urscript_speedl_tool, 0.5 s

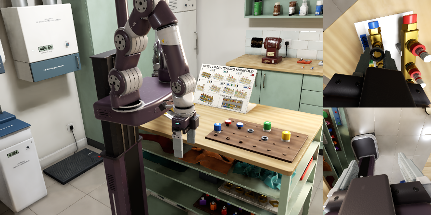R 52 489 857, 0 100 0, -48 0 -88, 94. L -54 634 1941, -1 100 6, 99 0 13, 32. Base. Camera 759, -2 37 93, 100 6 0

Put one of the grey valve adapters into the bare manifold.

speedl(in_tool([0.001, 0.001, 0.000, 0.00, 0.00, 0.00]), a=5) # right
rq_move(0) # right
speedl(in_tool([-0.001, 0.000, 0.013, 0.00, 0.00, -0.01]), a=5) # left
rq_move(194) # left
set_base([0.000, 0.000, 0.000])
